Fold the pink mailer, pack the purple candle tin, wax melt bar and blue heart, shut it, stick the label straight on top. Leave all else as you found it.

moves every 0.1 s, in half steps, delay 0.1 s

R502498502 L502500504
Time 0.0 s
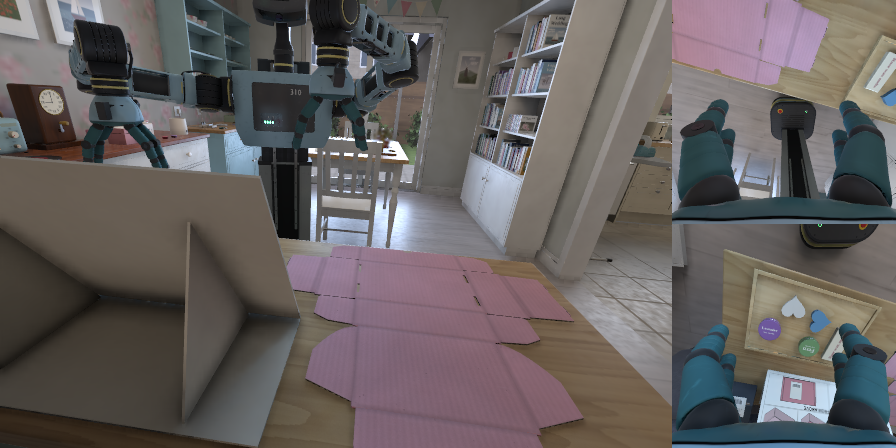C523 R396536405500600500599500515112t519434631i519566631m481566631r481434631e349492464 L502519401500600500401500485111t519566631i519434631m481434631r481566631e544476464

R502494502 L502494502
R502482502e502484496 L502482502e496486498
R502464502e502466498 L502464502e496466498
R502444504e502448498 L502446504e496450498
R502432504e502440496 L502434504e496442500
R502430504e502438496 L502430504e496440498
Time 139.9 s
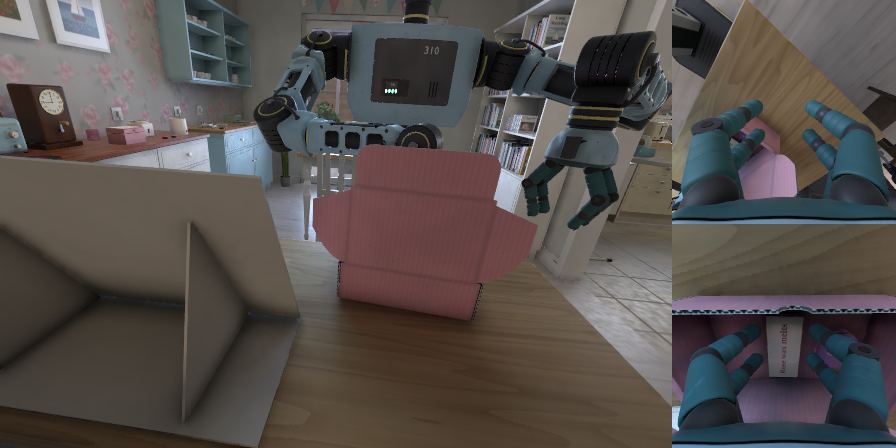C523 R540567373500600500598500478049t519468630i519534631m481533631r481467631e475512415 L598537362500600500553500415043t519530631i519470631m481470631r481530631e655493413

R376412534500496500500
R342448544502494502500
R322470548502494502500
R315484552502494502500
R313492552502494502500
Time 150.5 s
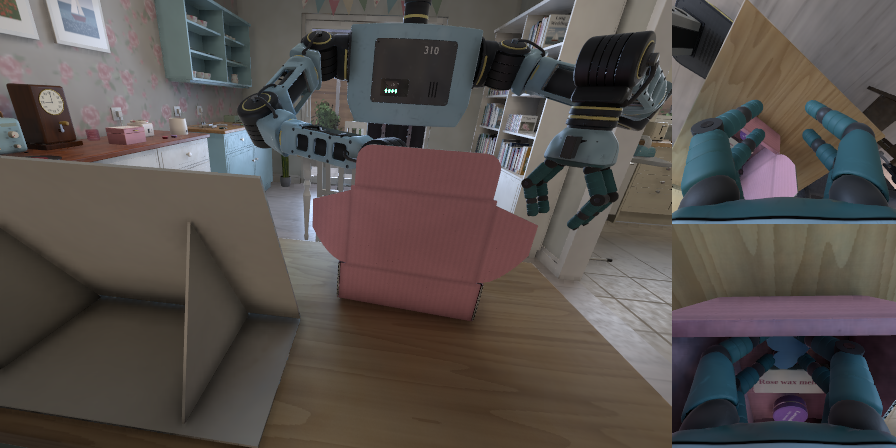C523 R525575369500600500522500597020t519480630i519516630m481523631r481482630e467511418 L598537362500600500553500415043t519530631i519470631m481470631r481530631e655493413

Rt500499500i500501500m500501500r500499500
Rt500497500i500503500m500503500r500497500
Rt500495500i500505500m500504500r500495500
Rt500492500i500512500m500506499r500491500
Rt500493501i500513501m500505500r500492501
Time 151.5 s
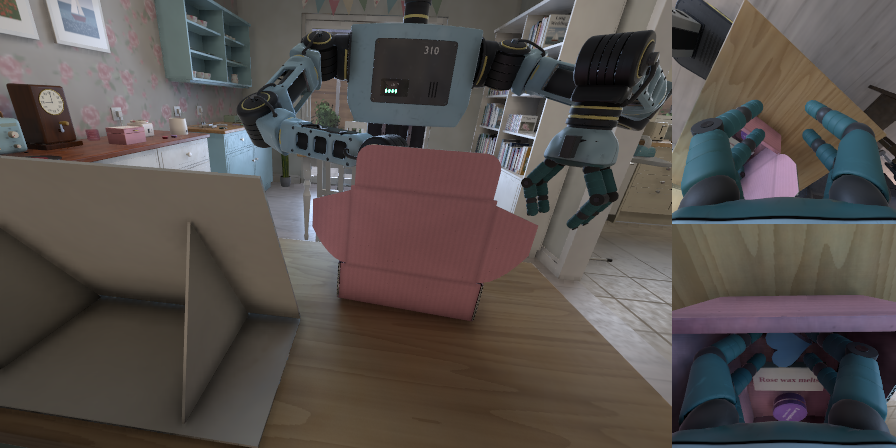C523 R525573369500600500522500597044t518470631i519530631m481531631r481470631e466511418 L598537362500600500550500414043t519530631i519470631m481470631r481530631e655493413

R482350510e468446485 L460462497500566500500
R458334522e449438493 L452456496500578500500
R434332533 L447452493500582500500
R411336541e418422519 L438448479499582504500
R400346537500498498500e412404528 L427448459498574511500
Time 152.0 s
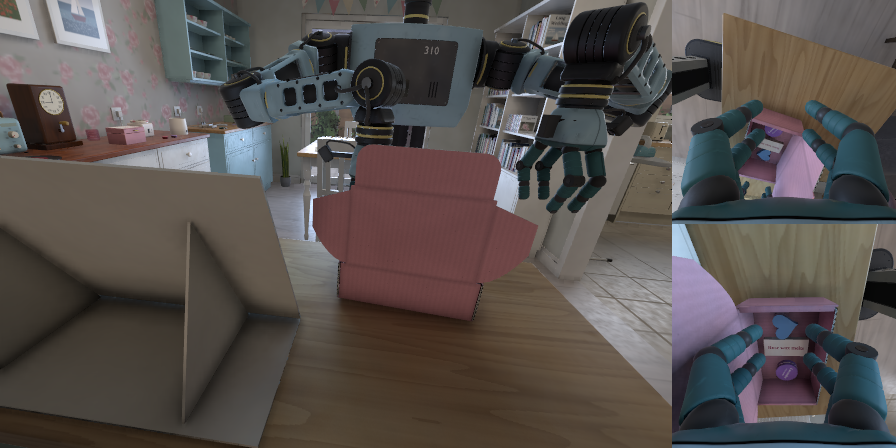C523 R517542372500600499522501597044t518470631i519530631m481530631r481470631e455499417 L589529360500600501503501400043t519530631i519470631m481470631r481530631e648490406

R403366495498500492500e424406527 L424454435498554517500
R415392450496500484500e451428519 L424464419499534521500
R436424416495500479500e480454504 L436474418498516519500
R457452409495500479500 L449482427498506517500
R475474434 L469488452
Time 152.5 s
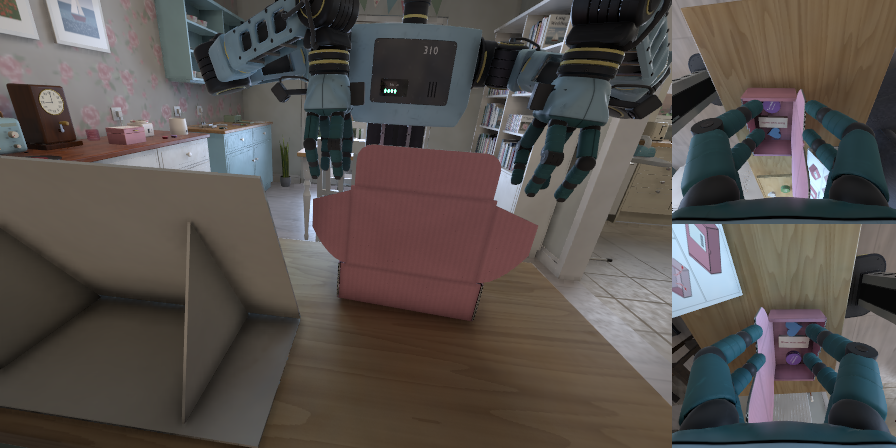C523 R503523366508600497522501597044t518470631i519530631m481530631r481470631e446487421 L576522348490600502478500403043t519530631i519470631m481470631r481530631e637487399

R490486463496500493500
R497494488
L500498502498498502500
R500498502498500500500
L500500502
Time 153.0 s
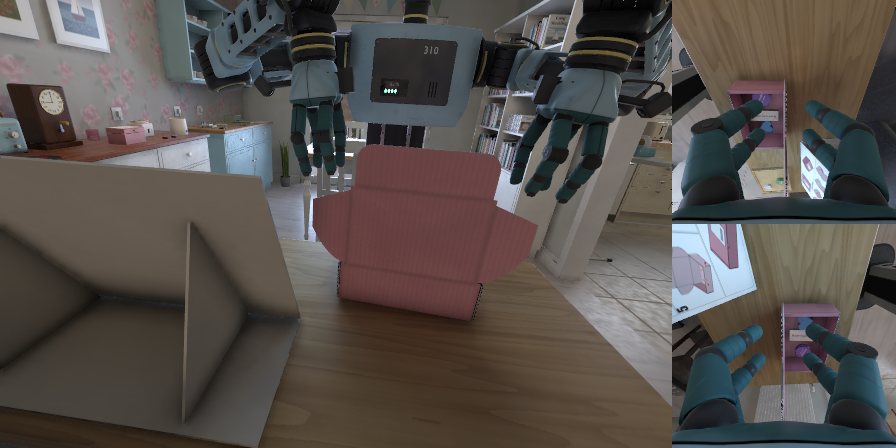C523 R501521360513599495522502597044t518470631i519530631m481530631r481470631e446485420 L573521344486599501478498403043t519530631i519470631m481470631r481530631e632485397

R500502502t500505500i500495500m500495500r500505500 L498502500t500495500i500505500m500505500r500494500
R502512502 L497512503
R507526503500502500500t500505500i500495500m500495500r500505500 L495524503t500495500i500505500m500506500r500494500
R509536502500504500500t500506500i500495500m500495500r500505500 L493536506500498500500t500495500i500505500m500506500r500494500
R511540502t500506500i500495500m500495500r500505500 L493542504t500495500i500505500m500506500r500494500
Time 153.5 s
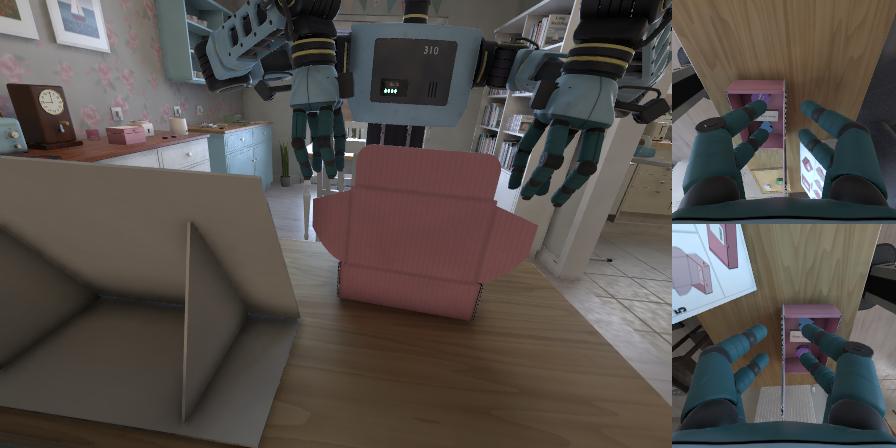C523 R501523360513599495523502597034t518475631i519526631m481526631r481475631e446486420 L573523344486599501478498402033t519524631i519475631m481475631r481524631e632486397

R510542500498504500500t500506500i500495500m500495500r500505500 L491542504t500495500i500505500m500506500r500494500
R510544500498504500500t500506500i500495500m500495500r500505500 L491544504498498500500t500495500i500505500m500506500r500494500
R511544502t500506500i500495500m500495500r500505500 L491544506t500495500i500505500m500506500r500494500
R511540502500504500500t500506500i500495500m500495500r500505500 L493540506498496500500t500495500i500505500m500506500r500494500
R509530502t500506500i500495500m500495500r500505500 L495530505t500495500i500505500m500506500r500494500
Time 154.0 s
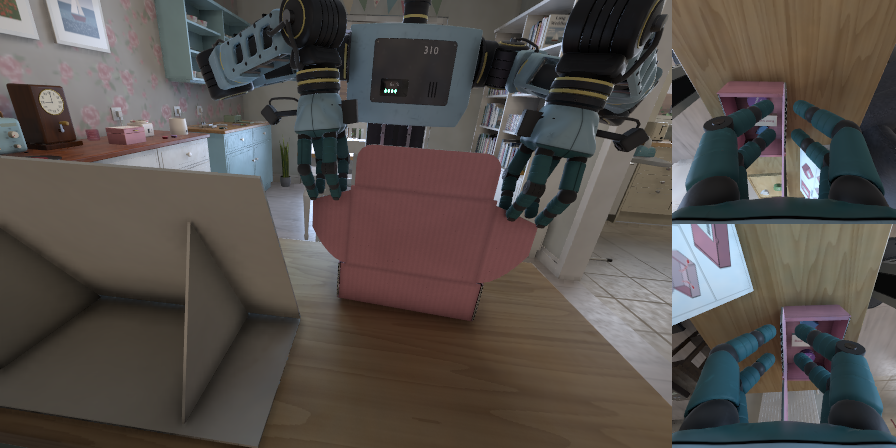C523 R503531359513599494525502597017t518485631i519518631m481518631r481482631e447489420 L571532344486599501479498402018t519516631i519482631m481484631r481515631e631490398

Rt500506500i500495500m500495500r500505500 Lt500495500i500505500m500506500r500494500
Rt500506500i500495500m500495500r500505500 Lt500495500i500505500m500506500r500494500
Rt501500500i500495500m500495500r500505500 Lt500495500i500505500m500506500r500494500
Ri500495500m500495500r500505500 Lt500495500i500505500m500506500r500495500
R500498502500502500500i500495500m500495500r500505500 L500498502502498500500t500495500i500505500m500501499r500499499
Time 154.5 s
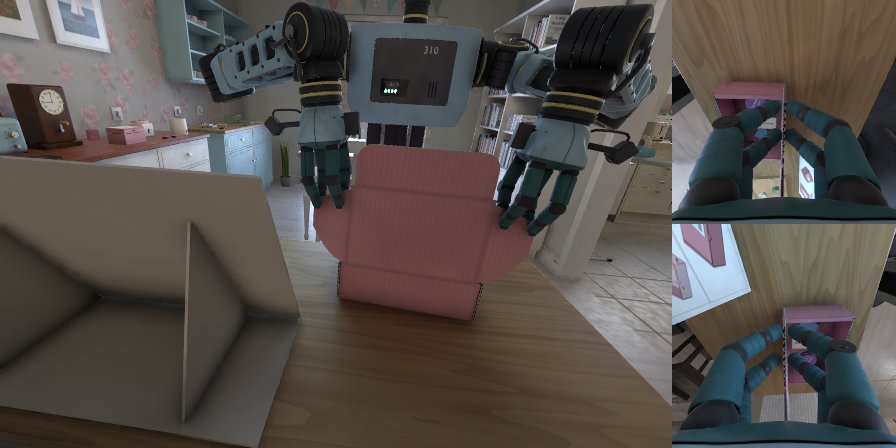C523 R504534359513599495526502597004t519491632i519511631m481511631r481489631e448491420 L570535344486599500481497402003t519509631i519489631m481491632r481508632e631492398

R500498500504510499500i500495500m500495500r500505500 L500500502506490499500t500499500i500505500
R500498498508520498500i500495500m500495500r500501500 L500500500508478498500t500495497i500508496m500511495r500489495
R503498503510540498500t500509496i500489494m500488494r500512494 L499500504510456498500t500484491i500523486m500527485r500473485e491496496
R506498509508562498500t500520489i500476484m500474483r500527483 L498498511508436498500t500475484i500534474m500538473r500463473
R512498516506582501500t499528482i500466472m500463470r500537470 L496496519507418496500t500473482i500537471m500541468r500461469
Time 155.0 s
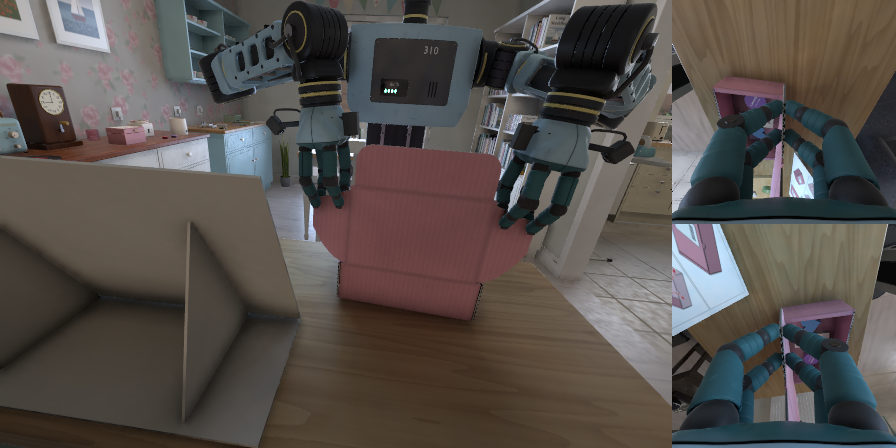C523 R504534359513599497538498593000t519490631i519505630m481507631r481493631e448491420 L570535344487599503494502400000t519507631i519493631m481492631r481506631e630491398

R517496519507594503500i500466472m500463470r500537470 L493496524505406495500i500536471
R521496520505602503500 L490496529503398495500
R527496519503604503500t500526484r500536471 L486498528501396496500
R528498516501606504500e517502486 L484498528501394496500
R532498513501606504500i500467473 L479498527499394494500
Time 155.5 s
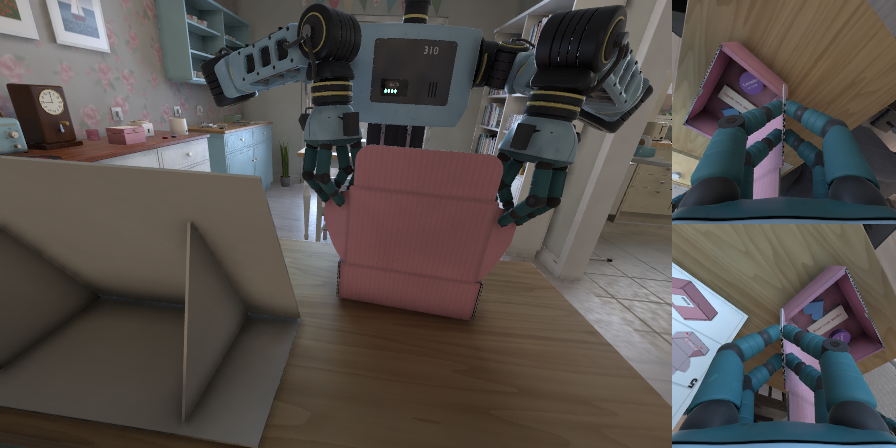C523 R507534362508599493585497553000t519492630i519504630m481506630r481494630e449492420 L569534348489599497553503415000t519506630i519494630m481493631r481505631e632493399

R534498513499604504500 L477498526499396496500
R531498511497600505500 L475500524495400497500
R532500515489590505500 L479502527490408500500
R529504520480578504500 L482504531482422504500e504516507
R525508531468558505500 L492510539471442509500e529520518
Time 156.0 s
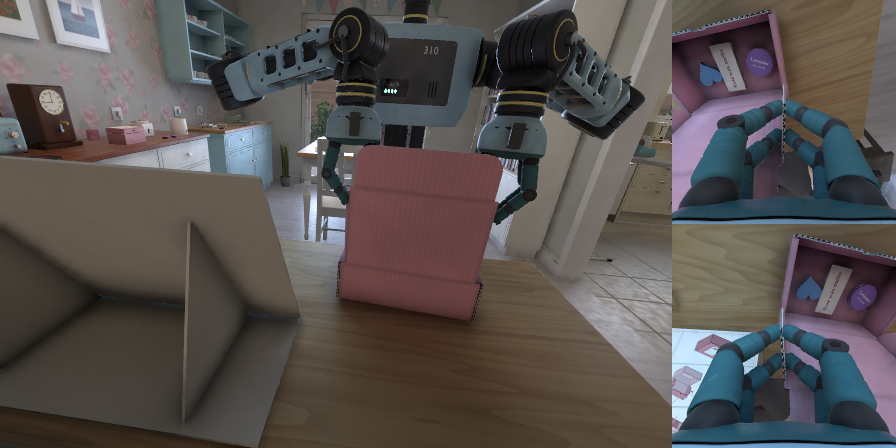C523 R512534364499599488600500491000t519492630i519504630m481506630r481494630e453494417 L565535352496599489594500465000t519506630i519494630m481493631r481505631e630496399

R522516542458538505500 L500516547460462513500
R519524555445520510500 L509526557446480516500
R516534564435508513500 L513536565436492516500
R515546568426502517500 L517548568428498516500
R515556566422498518500 L517556568422504518500
